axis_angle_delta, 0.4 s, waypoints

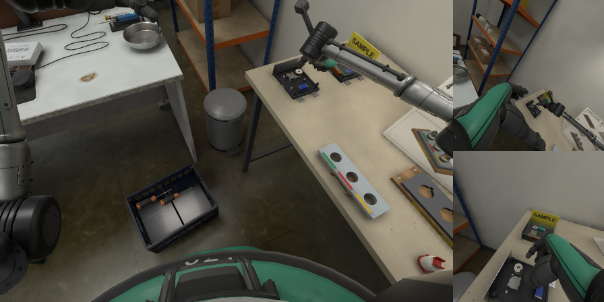R 657 -348 66, 45 12 -88, 30 -95 3, 15, tips 15 26 124, 15 67 125, 6 44 72, -10 41 64, -22 39 58. L 517 42 337, -20 -91 -36, -98 19 7, 96, tips 15 12 123, 21 -106 124, 4 -106 125, -13 -107 122, -28 -104 102. Base. Camera 106 -10 522, 50 -8 -86, -14 -99 1

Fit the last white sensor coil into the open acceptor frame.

right position: -0.8 -0.2 0.8; rotation: 0.83 0.56 -0.06 0.5; thumb: 0.0 0.0 0.0; index: 0.0 -0.1 0.0; middle: 0.0 0.0 0.1; ring: 0.0 -0.1 0.1; little: 0.0 0.0 0.0
left position: 0.0 0.0 0.0
base: 0.0 0.0 0.0
